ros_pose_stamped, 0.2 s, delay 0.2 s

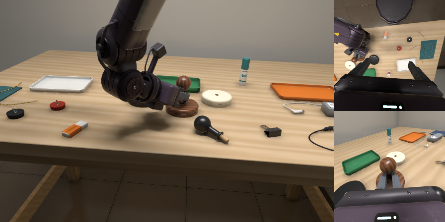R 624 -269 46, 81 -44 -40, -48 -88 0, 13. L 511 -28 312, 0 0 -100, 0 100 0, 110. Camera 10 -388 308, 87 22 -44, 27 -96 3
right_pose: {position: {x: 0.6236, y: -0.2685, z: 0.0457}, orientation: {x: 0.811, y: -0.206, z: 0.530, w: 0.133}}
right_gripper: {position: 0.0128}
left_pose: {position: {x: 0.5112, y: -0.0285, z: 0.3124}, orientation: {x: 0.000, y: -1.000, z: -0.001, w: 0.001}}
left_gripper: {position: 0.1100}

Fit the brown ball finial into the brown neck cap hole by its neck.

right_pose: {position: {x: 0.6230, y: -0.2687, z: 0.0362}, orientation: {x: 0.812, y: -0.206, z: 0.530, w: 0.133}}
right_gripper: {position: 0.0004}
left_pose: {position: {x: 0.5106, y: -0.0283, z: 0.3127}, orientation: {x: 0.000, y: -1.000, z: -0.001, w: 0.000}}
